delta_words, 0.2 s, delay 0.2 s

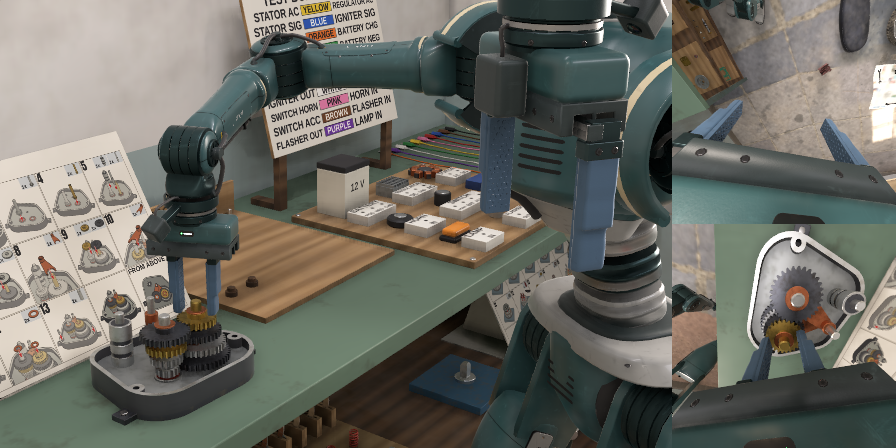R -184 528 1185, 0 100 0, -99 0 17, 36. L 137 217 626, 0 100 0, 33 0 -95, 110. Base. Camera 635, 0 33 94, 100 0 0

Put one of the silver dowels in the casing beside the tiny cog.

R left 1 up 12 away 1 close 1 L right 0
